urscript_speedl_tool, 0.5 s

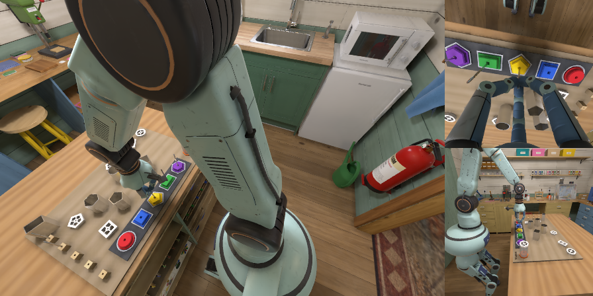R -260 558 256, 0 100 1, -69 1 -72, 0, tips 0 -9 146, 7 4 147, -7 4 147. Base. Camera 669, 0 78 62, 100 0 0

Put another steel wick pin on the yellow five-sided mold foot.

speedl(in_tool([0.000, 0.001, -0.049, 0.00, 0.00, 0.00]), a=5)
rq_move(218)
set_thumb([0.000, -0.026, 0.002])
set_index([0.025, 0.015, 0.004])
set_middle([-0.025, 0.014, 0.003])
set_base([0.000, 0.000, 0.000])
